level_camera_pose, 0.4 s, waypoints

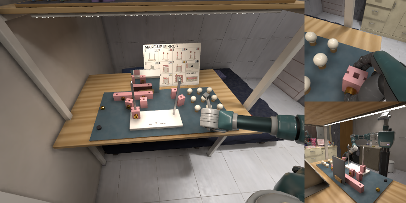R 319 545 402, -3 88 47, 100 -1 7, 42, tips 15 16 125, 23 74 126, 6 73 126, -10 40 66, -22 39 59. Base. Head -17 45. Camera 595, 0 71 71, 100 0 0
R580636350497588547600499507042t500500500i500500500m500500500r500500500l500500500 B500500500 E500500

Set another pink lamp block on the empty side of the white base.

R577624353492589545599501516023t502521496i499491498m500491497r500500497l501501498
